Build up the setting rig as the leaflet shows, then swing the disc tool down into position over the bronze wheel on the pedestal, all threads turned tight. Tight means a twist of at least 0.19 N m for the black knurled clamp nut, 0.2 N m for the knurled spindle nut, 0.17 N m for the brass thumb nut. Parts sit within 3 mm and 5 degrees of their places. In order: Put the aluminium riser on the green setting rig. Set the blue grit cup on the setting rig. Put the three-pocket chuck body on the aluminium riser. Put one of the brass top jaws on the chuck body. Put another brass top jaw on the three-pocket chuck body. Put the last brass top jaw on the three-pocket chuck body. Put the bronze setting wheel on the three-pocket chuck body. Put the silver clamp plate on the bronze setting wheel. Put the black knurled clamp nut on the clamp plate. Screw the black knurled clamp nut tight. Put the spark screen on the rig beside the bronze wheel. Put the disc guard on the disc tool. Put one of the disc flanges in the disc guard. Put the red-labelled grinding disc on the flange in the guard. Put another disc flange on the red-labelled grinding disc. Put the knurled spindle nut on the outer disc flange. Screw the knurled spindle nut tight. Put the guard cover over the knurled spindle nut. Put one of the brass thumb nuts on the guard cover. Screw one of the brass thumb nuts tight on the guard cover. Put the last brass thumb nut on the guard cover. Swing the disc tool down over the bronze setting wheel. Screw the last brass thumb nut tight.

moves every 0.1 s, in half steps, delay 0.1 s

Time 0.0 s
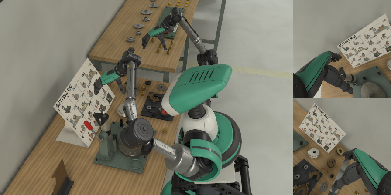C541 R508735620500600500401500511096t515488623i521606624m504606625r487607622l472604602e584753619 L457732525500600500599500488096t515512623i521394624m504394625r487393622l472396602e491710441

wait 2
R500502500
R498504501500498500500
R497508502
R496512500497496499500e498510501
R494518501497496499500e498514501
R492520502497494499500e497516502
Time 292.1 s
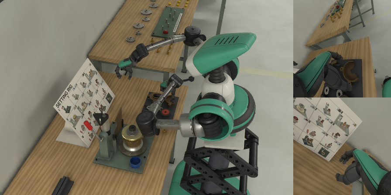C541 R466787621500600501404500526040t515519624i524575625m507575625r490540566l478539560e564739657 L535810605500600499530499405089t515506624i524401625m506401625r490460566l479461560e502766507

hold
hold
hold
L502518499502502499500
L505534497e502512492
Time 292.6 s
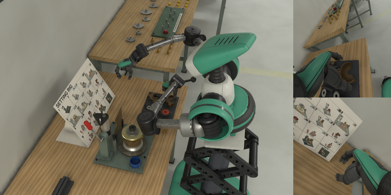C541 R466787621500600501404500526040t515519624i524575625m507575625r490540566l478539560e564739657 L536810605500600500530500405089t515506624i524401625m506401625r490460566l479461560e502766507

L504540495e502512492
L502530499
L500520500
hold
hold
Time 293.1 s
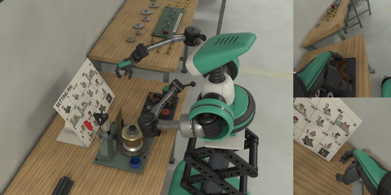C541 R466787621500600501404500526040t515519624i524575625m507575625r490540566l478539560e564739657 L536818605501600500529500404089t515506624i524401625m506401625r490460566l479461560e502768506

Lt500497500i500503500m500503500
Lt500491500i500509500m500508500
Lt500488500i500512500m500512500
Lt500489500i500511500m500511500
Lt500495501i500502501m500502500r500500499l500500499
Lt500486501i499505501m500504500r500500497l500500498
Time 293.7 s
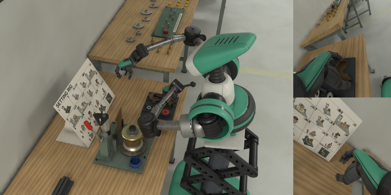C541 R466787621500600501404500526040t515519624i524575625m507575625r490540566l478539560e564739657 L536818605501600500529500404072t515498624i524411625m506411626r490460566l479461560e502768506

Lt501477499i499509500m500507499l501500497
Lm500509499r500500497
Lt501478499i499511500m500510499r500500497l501499497
Lt501479499i499512500m500511499r500500497
L500498500r500500497l500500498
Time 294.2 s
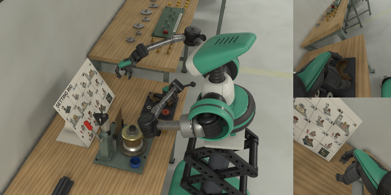C541 R466787621500600501404500526040t515519624i524575625m507575625r490540566l478539560e564739657 L536818605501600500529500404071t515495625i524410625m506410625r490460561l479460555e502768506

L500490500r500500497l500500498
L500482500
L502470499r500499497l500499498
L502464499
L500474500
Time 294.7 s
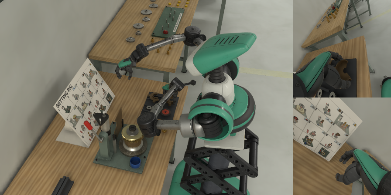C541 R466787621500600501404500526040t515519624i524575625m507575625r490540566l478539560e564739657 L536814605501600500529500404070t515495625i524410625m506410626r491460558l479460553e502767506

Lr499499499l500499499
L500498500
hold
Lr500498499l500499499
L493482492
L482452480
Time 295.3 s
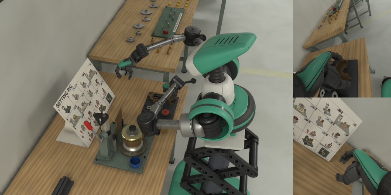C541 R466787621500600501404500526040t515519624i524575625m507575625r490540566l478539560e564739657 L536811605501600500529500404070t515495625i524410625m506410626r490458556l478458551e501766506

L467428461e475462459
L450420444
L438422432
L433426427
L431430424
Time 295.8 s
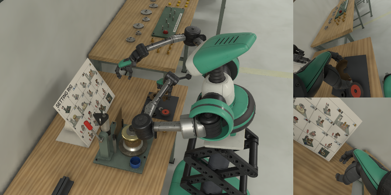C541 R466787621500600501404500526040t515519624i524575625m507575625r490540566l478539560e564739657 L523792591500600501529501404070t515495625i524410625m506410626r490457556l478458551e495757490

L430434422
L428436421500498500500e498466407
L428436421e505466407
L428438421
L427438420
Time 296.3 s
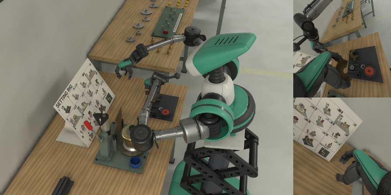C541 R466787621500600501404500526040t515519624i524575625m507575625r490540566l478539560e564739657 L508778573500600501530501405070t515495625i524410625m506410626r490457556l478458551e495751471

L427440420
L425440421
L425442421
L426444418498498501500
L426444418
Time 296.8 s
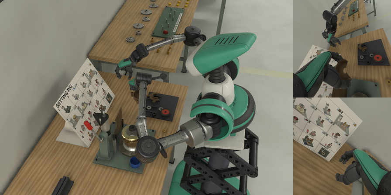C541 R466787621500600501404500526040t515519624i524575625m507575625r490540566l478539560e564739657 L487762551500600501530501405070t515495625i524410625m506410626r490457556l478458551e502745449

L427444420e524478457
L427444420
L426444418
L426446418
L424446419
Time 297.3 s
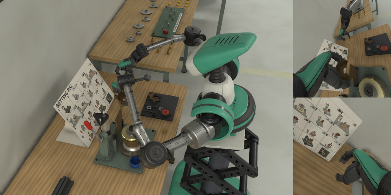C541 R466787621500600501404500526040t515519624i524575625m507575625r490540566l478539560e564739657 L469748530500600501531501405070t515495625i524410625m506410626r490457556l478458551e507741441

L427448420
L429450423498498501500
L438458432
L446468441
L463480459
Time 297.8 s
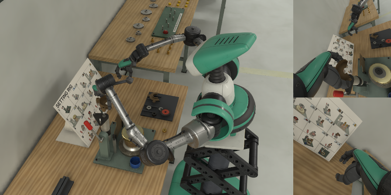C541 R466787621500600501404500526040t515519624i524575625m507575625r490540566l478539560e564739657 L453737513500600501531501405070t515495625i524410625m506410626r490457556l478458551e506738441

L482490480
Le500494500
hold
hold
hold
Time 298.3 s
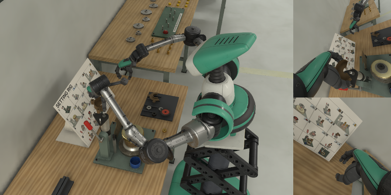C541 R466787621500600501404500526040t515519624i524575625m507575625r490540566l478539560e564739657 L450736509500600500531500405070t515495625i524410625m506410626r490457556l478458551e506736442

hold
L500512500
L500526500
L502534499
L502532499
L502526499
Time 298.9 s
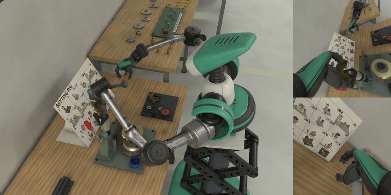C541 R466787621500600501404500526040t515519624i524575625m507575625r490540566l478539560e564739657 L450741509500600500531500405070t515495625i524410625m506410626r490457556l478458551e507739440

L500520500
L500514500
L500512500499498498500
L502512499
L502512499500500500500
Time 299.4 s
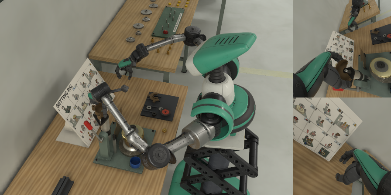C541 R466787621500600501404500526040t515519624i524575625m507575625r490540566l478539560e564739657 L450745509500600500532500405070t515495625i524410625m506410626r490457556l478458551e508740439

hold
hold
hold
L500506500
L500514500
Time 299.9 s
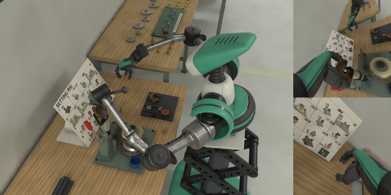C541 R466787621500600501404500526040t515519624i524575625m507575625r490540566l478539560e564739657 L450747509500600500532500405070t516495625i524410625m506410625r490457556l478458551e509741438

L500520500
L500518500
L500516500
L500514500e505498493
L500510500
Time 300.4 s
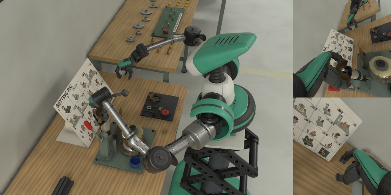C541 R466787621500600501404500526040t515519624i524575625m507575625r490540566l478539560e564739657 L450752509500600500532500405070t516496625i524410625m506410625r490457556l478458551e510743437

hold
hold
hold
L500500500
Lt500489500i499506500m500505499
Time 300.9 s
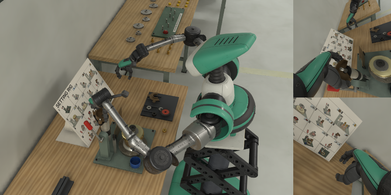C541 R466787621500600501404500526040t515519624i524575625m507575625r490540566l478539560e564739657 L450753509500600500532500405070t516496625i524410625m506410625r490457556l478458551e510742436

Lt500499500i500500501m500501500
Lt500501500i500499500m500499500
Lt500501500i500498500m500498500
Lt500502500i500498500m500498500
Lt500502500i500497500m500497500
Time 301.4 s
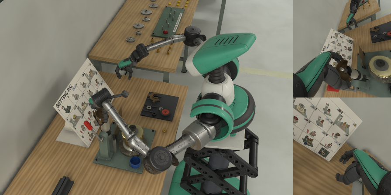C541 R466787621500600501404500526040t515519624i524575625m507575625r490540566l478539560e564739657 L450753509500600500532500405076t516498625i524407626m506408625r490457556l478458551e510742436

Lt500505500i500496500m500495500r500500503l501502502
Lr500501504l500501503
Lt499503500r500502507l501502506
Ll500501504
L500494500r500499503
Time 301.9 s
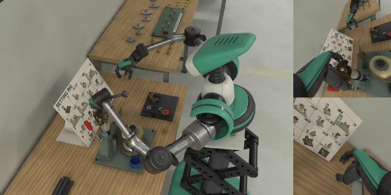C541 R466787621500600501404500526040t515519624i524575625m507575625r490540566l478539560e564739657 L450753509500600500532500405085t515503625i524403626m506403625r490459562l479460555e510742436

L502486499r500500502l500500502
L502476499r500500502
L500468500r500501503
L500472500r500501501l500500501
L500484500r500501501
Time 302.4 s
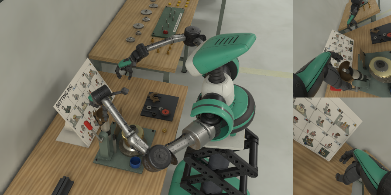C541 R466787621500600501404500526040t515519624i524575625m507575625r490540566l478539560e564739657 L450748509500600500532500405085t515503625i524403626m506403625r490459566l478460558e509741438

hold
Ll501500501
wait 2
Lt500501500i498498500m500506499
Lt500504500i496495500m499527492
Lt500507499i493493499m499547471
Lt500507498i493494498m500544455
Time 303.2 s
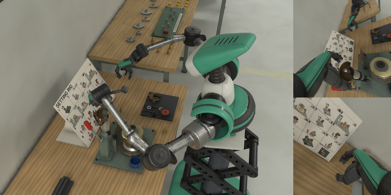C541 R466787621500600501404500526040t515519624i524575625m507575625r490540566l478539560e564739657 L450747509500600500532500405083t515505625i522400626m506413624r490460566l479460559e509741438

hold
hold
Lt500501500m500502493
Lm500500495
hold
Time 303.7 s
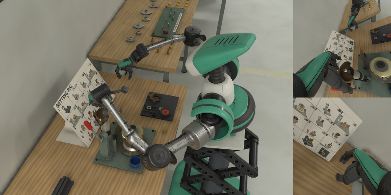C541 R466787621500600501404500526040t515519624i524575625m507575625r490540566l478539560e564739657 L450747509500600500532500405071t515512623i515396624m506457578r490460566l479460559e509741438

hold
L516492523500488500500t500498501i500503501
L533492550500476500500t500492501i500508501
L551516574500468500500t500488501i500512501
L559546588500464500500t500487501i500510500
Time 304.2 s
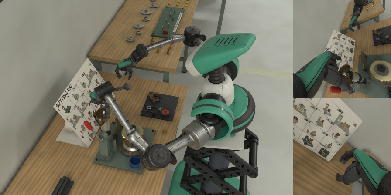C541 R466787621500600501404500526040t515519624i524575625m507575625r490540566l478539560e564739657 L454746515500600500542500409064t515508624i515403626m506456575r490460566l479460559e508740438

L562570593500466500500i500505498
L562576593500468500500i500506490e488512516
L561580592502470499500t500499498i500511483
L562580589502470499500t500495493i501510484
L561584587502472499500t500490486i501509491
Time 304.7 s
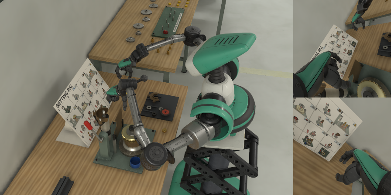C541 R466787621500600501404500526040t515519624i524575625m507575625r490540566l478539560e564739657 L467762536500600499564499423044t515497625i515418617m506456575r490460566l479460559e506743442

L559584588500472500500t501489483i501503497
L558584586500472500500t500491487i500503499
L558584586500472500500t499501500i500503499
L558586586501472502500t499498503i501507499m500500498r500499498l500500499
L558586586501472502500t501497499i500499500m500500499r500499500l500501500e482538607
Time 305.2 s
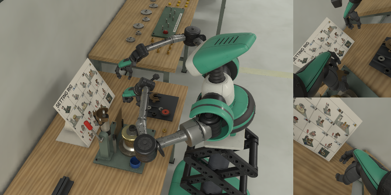C541 R466787621500600501404500526040t515519624i524575625m507575625r490540566l478539560e564739657 L483785560501600499582499443028t515485610i517427607m506456574r490460566l479460559e497754465

L557588585500470500500t501493495i500501499m500500499r500500499l500500499e492538611
L555586581500470500500t501490494i501505498m500500497r500500497l500500497e501542615
L552584576500472500500t500500499i500499501m500500501r500500501l500500501e511546609
L547576570501474502500t500502500l500500501e520544599
L538564559501478502500r500500502e526536582
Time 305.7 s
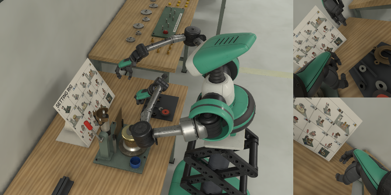C541 R466788621500600501404500526040t515519624i524575625m507575625r490540566l478539560e564739657 L496805579501600499593499463017t516476605i517431606m506456572r490460564l479461557e496762488

L532552544501482502500t500501500e524528562
L517530522
L507512508500496500500
hold
hold
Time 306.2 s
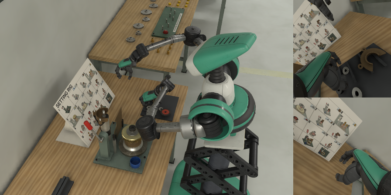C541 R466787621500600501404500526040t515519624i524575625m507575625r490540566l478539560e564739657 L502816589500600500597500475022t516479606i517427608m506456574r490460566l478461559e501768501

hold
L500514500
L499530498
L499536498
L499528498
